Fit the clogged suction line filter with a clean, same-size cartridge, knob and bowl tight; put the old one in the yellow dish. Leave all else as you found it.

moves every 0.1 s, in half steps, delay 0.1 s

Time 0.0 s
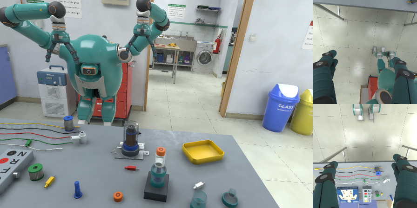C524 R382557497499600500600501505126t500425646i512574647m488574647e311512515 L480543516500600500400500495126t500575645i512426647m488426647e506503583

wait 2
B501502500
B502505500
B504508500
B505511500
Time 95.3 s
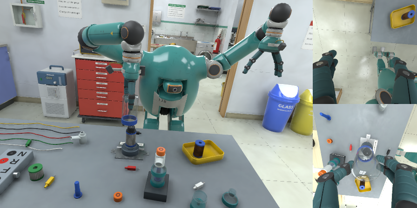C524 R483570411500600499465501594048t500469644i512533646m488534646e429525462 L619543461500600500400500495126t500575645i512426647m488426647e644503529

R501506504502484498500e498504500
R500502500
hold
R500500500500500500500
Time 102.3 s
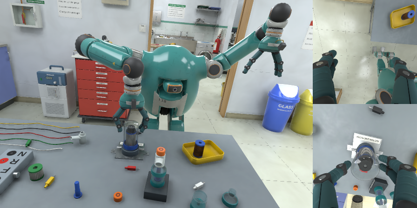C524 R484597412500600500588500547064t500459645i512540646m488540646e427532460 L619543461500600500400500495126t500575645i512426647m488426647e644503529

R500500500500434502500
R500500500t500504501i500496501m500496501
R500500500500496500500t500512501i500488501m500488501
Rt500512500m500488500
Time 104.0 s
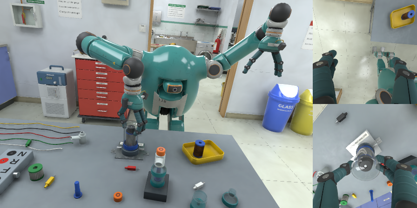C524 R484597412500600501569501428048t500468645i512533646m488533646e429528461 L619543462500600500400500495126t500575645i512426647m488426647e644504529

R500498498500614500500
R500498498498614500500
R499498496500612500500e506486503
R499498496500612500500
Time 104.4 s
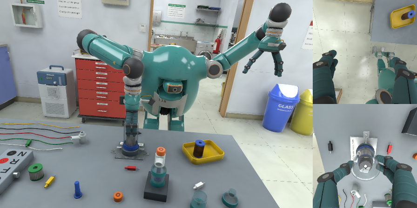C524 R484597412500600501493501400048t500467645i512533646m488533646e430525461 L619543461500600500400500495126t500575645i512426647m488426647e644503529

R498498498500612500500
R496498497500614500500e505482505
R496498497500614500500
R496498497500612500500
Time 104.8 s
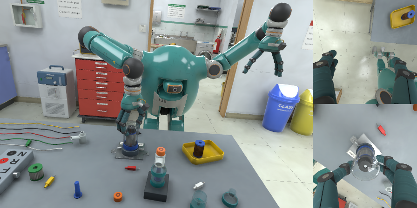C524 R485597412501600500421501439048t500467645i512533646m488533646e431522462 L619543461500600500400500495126t500575645i512426647m488426647e644503529

R496498499500610500500e508484503
R496498499500596500500
R496498499500580500500
R496498499500560500500
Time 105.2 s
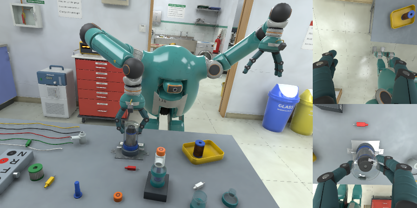C524 R485597412501600500400501504048t500467645i512533646m488533646e432520463 L619543461500600500400500495126t500575645i512426647m488426647e644503529

R496498501500544500500
R499498508502526500500
R498498510i500467487m500462486
hold
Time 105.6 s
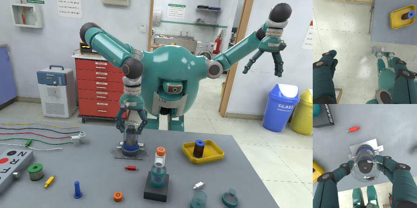C524 R484597411501600499402501520047t500468645i512530646m488534646e433519462 L619543461500600500400500495126t500575645i512426647m488426647e644503529

hold
Rt500524493i500483496m500479496
Rt500501500i500499500m500499500
Rt500499500i500501500m500501500
R499496508502504500500t500498500i500502500m500502500
R499476506502486500500t500498500i500503500m500504500e501488506
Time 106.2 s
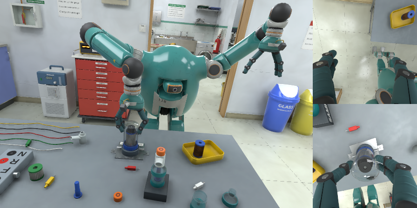C524 R484597412501600499403501523052t500464645i512533647m488535647e433519463 L619543461500600500400500495126t500575645i512426647m488426647e644503529

R499448504500462500500t500494500i500509500m500508500e498480512
R499410504500430500500t500486500i500517499m500513500e493476517
R498384512500404500500t500488500i500513500m500509500e490472523
R493388543500392500500t500493500
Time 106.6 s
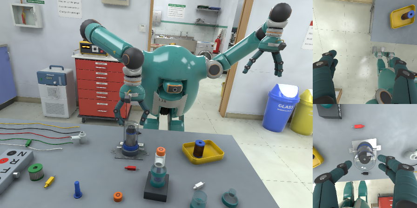C524 R484582413501600500401501484073t500454645i512544647m488545647e431514466 L619543461500600500400500495126t500575645i512426647m488426647e644503529

R489408575500396500500i500502500
R489440577500418502500
R492470561502444502500
R497488532502472500500
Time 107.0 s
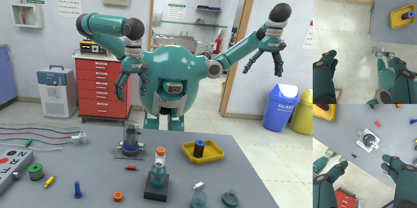C524 R482565427500600499433500426080t500451645i512548647m488547647e423511474 L619543462500600500400500495126t500575645i512426647m488426647e644503529

R498496510502492500500
hold
hold
hold
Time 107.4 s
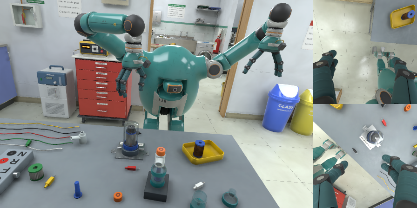C524 R481564429500600500439500421080t500451645i512548647m488547647e422511475 L619543461500600500400500495126t500575645i512426647m488426647e644503529

hold
hold
hold
hold
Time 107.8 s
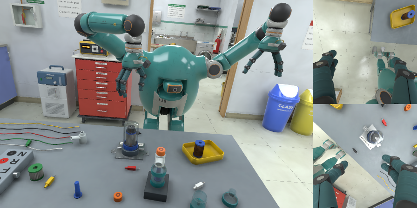C524 R481564429500600500439500421080t500451645i512548647m488547647e422511475 L619543461500600500400500495126t500575645i512426647m488426647e644503529

hold
hold
hold
hold
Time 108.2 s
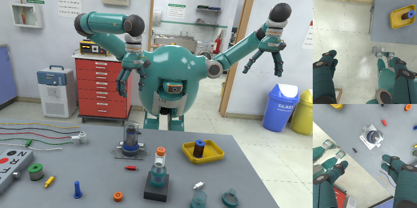C524 R481564429500600500439500421080t500451645i512548647m488547647e422511475 L619543461500600500400500495126t500575645i512426647m488426647e644503529

done
